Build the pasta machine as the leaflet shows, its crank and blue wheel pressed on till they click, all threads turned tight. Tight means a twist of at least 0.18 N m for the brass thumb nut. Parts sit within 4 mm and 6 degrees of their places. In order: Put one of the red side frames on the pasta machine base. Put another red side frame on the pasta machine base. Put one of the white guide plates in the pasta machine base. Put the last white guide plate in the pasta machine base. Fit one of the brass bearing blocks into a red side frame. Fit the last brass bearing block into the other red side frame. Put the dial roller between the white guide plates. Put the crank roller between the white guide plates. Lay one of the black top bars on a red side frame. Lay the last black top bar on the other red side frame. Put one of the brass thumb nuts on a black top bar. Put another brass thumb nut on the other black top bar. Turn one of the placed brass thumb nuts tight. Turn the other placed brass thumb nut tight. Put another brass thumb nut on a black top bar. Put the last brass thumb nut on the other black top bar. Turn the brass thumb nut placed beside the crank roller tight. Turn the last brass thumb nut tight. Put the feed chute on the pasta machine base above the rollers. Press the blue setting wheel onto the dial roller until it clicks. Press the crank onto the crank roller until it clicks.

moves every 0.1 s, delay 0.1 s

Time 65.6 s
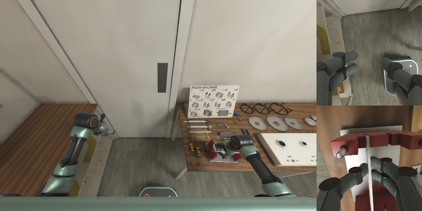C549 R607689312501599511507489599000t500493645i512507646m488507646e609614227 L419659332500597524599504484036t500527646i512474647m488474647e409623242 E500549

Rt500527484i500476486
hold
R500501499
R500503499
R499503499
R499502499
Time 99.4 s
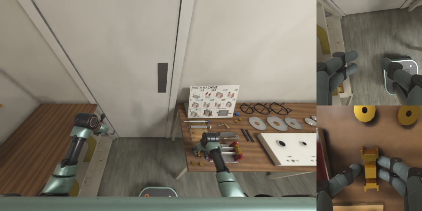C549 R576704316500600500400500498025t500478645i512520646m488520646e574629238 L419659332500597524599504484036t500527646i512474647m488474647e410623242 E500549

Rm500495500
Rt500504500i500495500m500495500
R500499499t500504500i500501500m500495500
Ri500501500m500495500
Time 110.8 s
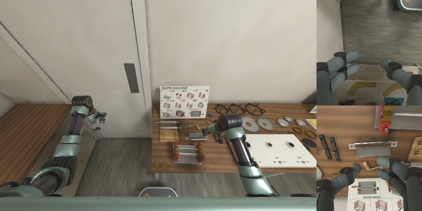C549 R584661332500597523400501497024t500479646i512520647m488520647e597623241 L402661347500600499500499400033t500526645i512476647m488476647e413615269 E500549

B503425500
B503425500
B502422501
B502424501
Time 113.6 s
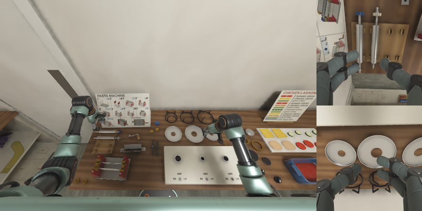C549 R584661331500597523400501497024t500479646i512520647m488520647e593623241 L401662346500600499499499400033t500526645i512476647m488476647e409615268 E500549

L499495490
hold
hold
L501499499
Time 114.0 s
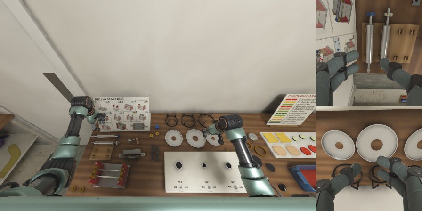C549 R584660331500597523400501497024t500479646i512520647m488520647e594623240 L401661346500600500499500400033t500526645i512476647m488476647e409615267 E500549

hold
hold
hold
hold
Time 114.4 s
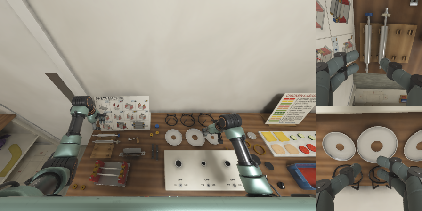C549 R584661332500597523400501497024t500479646i512520647m488520647e593623241 L402662347500600500499500400033t500526645i512476647m488476647e409615268 E500549

hold
hold
L498510500
L496524504
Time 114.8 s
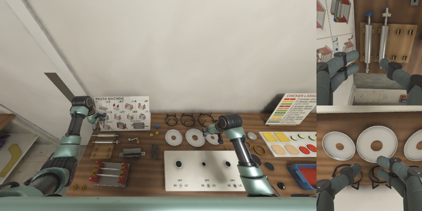C548 R584660332500597523400501497024t500479646i512520647m488520647e593624242 L401662347500600500499500400033t500526645i512476647m488476647e409615269 E500549

L493537504500499500500
L492544501
L493544497
L494539495
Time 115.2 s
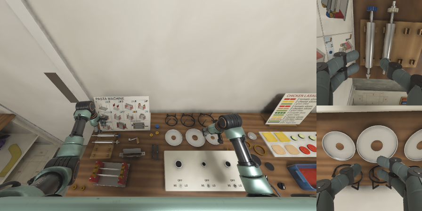C549 R584661331500597523400501497024t500479646i512520647m488520647e593623241 L399678348500600499500499400033t500526645i512476647m488476647e412616269 E500549

L496529496
L498522497
L500511499
hold
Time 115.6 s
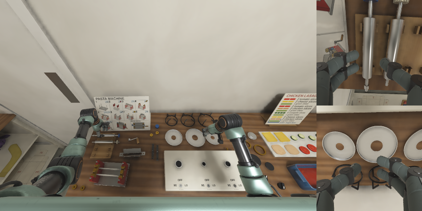C549 R584661332500597523400501497024t500479646i512520647m488520647e593624241 L397690347500600500500500400033t500526645i512476647m488476647e414616271 E500549

hold
hold
hold
hold
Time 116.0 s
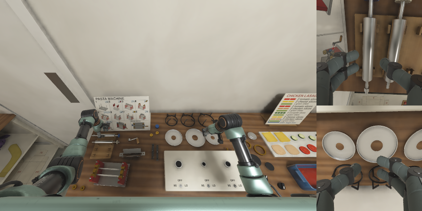C549 R584661332500597523400501497024t500479646i512520647m488520647e593623241 L397690347500600500500500400033t500526645i512476647m488476647e414616270 E500549

hold
hold
hold
L500506500
L499514501
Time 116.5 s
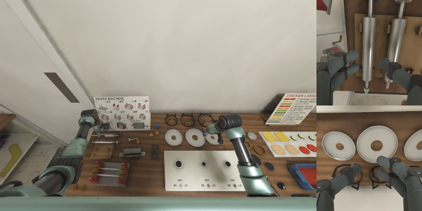C549 R584661332500597523400501497024t500479646i512520647m488520647e593623241 L397691347500600500500500400033t500526645i512476647m488476647e414616271 E500549

L500520501
L500521500
L501518499
R500499499 L500511499
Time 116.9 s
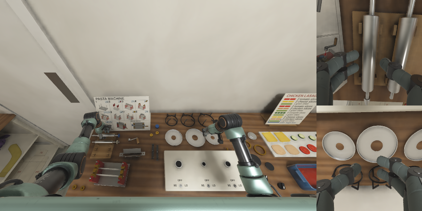C549 R584661332500597523400501497024t500479646i512520647m488520647e593623241 L397700348500600500500500400033t500526645i512476647m488476647e416615275 E500549

L500505498
hold
hold
hold
